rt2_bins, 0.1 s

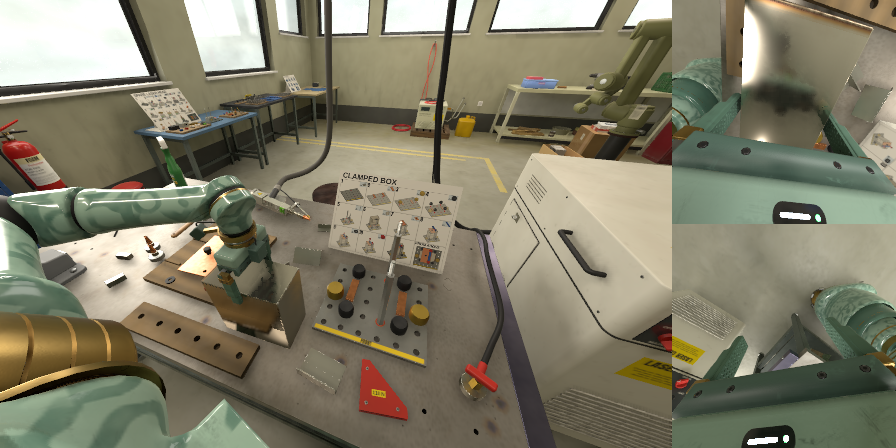R 267 -480 252, -1 0 -100, -91 42 1, 110. L 332 399 190, -1 0 -100, 96 27 -1, 110. Base. Head 33 37. Camera 150 48 608, 67 44 -60, 55 -84 0

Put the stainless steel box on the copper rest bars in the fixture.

0 128 128 128 128 128 128 0 128 128 128 128 128 128 0 128 128 128 128 128
